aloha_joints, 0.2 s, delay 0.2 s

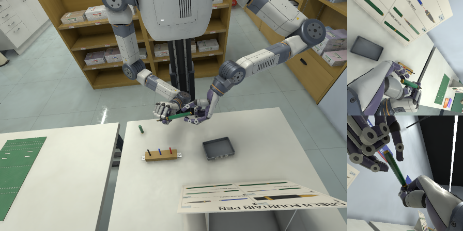R joints -3 8 -53 85 -112 -91 109, 440 -107 196, 85 -47 -22, 15 -19 97, 0, tips 35 64 105, 21 42 63, 6 40 64, -10 38 59, -22 37 55. L joints 41 49 -74 121 -135 39 -37, 430 4 241, 0 -97 -22, -55 -19 81, 24, tips 15 -27 125, 24 -66 126, 6 -67 125, -10 -41 66, -21 -39 60. Torso joints 907. Base. Camera 863 4 755, -64 -7 -76, 2 99 -11
[0.718, 0.854, -1.295, 2.119, -2.351, 0.680, -0.653, 0.25, 0.015, -0.027, 0.125, 0.024, -0.066, 0.126, 0.006, -0.067, 0.125, -0.010, -0.041, 0.066, -0.021, -0.039, 0.060, -0.047, 0.132, -0.932, 1.479, -1.955, -1.597, 1.908, 0.00, 0.035, 0.064, 0.105, 0.021, 0.042, 0.063, 0.006, 0.040, 0.064, -0.010, 0.038, 0.059, -0.022, 0.037, 0.055, 0.907, 0.000, 0.000, 0.000]

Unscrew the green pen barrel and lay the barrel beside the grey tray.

[0.719, 0.856, -1.296, 2.120, -2.347, 0.681, -0.654, 0.10, 0.015, -0.035, 0.125, 0.024, -0.057, 0.126, 0.006, -0.059, 0.125, -0.010, -0.041, 0.066, -0.021, -0.039, 0.060, -0.047, 0.131, -0.932, 1.479, -1.955, -1.596, 1.908, 0.00, 0.030, 0.081, 0.082, 0.020, 0.042, 0.064, 0.006, 0.040, 0.064, -0.010, 0.038, 0.059, -0.022, 0.037, 0.055, 0.907, 0.000, 0.000, 0.000]
